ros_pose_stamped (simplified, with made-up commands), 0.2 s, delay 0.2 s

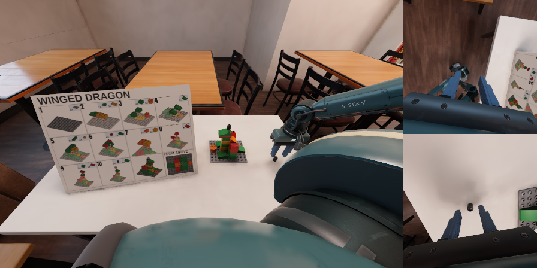R 253 -499 49, 0 0 -100, 50 87 0, 38. L 307 337 246, 0 0 -100, 82 -58 0, 40. Base. Head -30 44. Camera 101 -41 504, 63 -36 -69, -50 -87 0
right_pose: {position: {x: 0.2532, y: -0.4990, z: 0.0493}, orientation: {x: -0.259, y: -0.966, z: 0.001, w: 0.002}}
right_gripper: {position: 0.0377}
left_pose: {position: {x: 0.3071, y: 0.3375, z: 0.2463}, orientation: {x: 0.889, y: 0.459, z: -0.001, w: 0.001}}
left_gripper: {position: 0.0398}
base: {forward: 0.0000, left: 0.0000, turn_left: 0.000}
head: {pan: -0.522, tilt: 0.760}

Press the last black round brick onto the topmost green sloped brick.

right_pose: {position: {x: 0.2538, y: -0.4994, z: 0.0276}, orientation: {x: -0.258, y: -0.966, z: 0.000, w: 0.001}}
left_pose: {position: {x: 0.3072, y: 0.3374, z: 0.2462}, orientation: {x: 0.889, y: 0.459, z: -0.001, w: 0.001}}
base: {forward: -0.0002, left: -0.0002, turn_left: 0.000}
head: {pan: -0.521, tilt: 0.760}
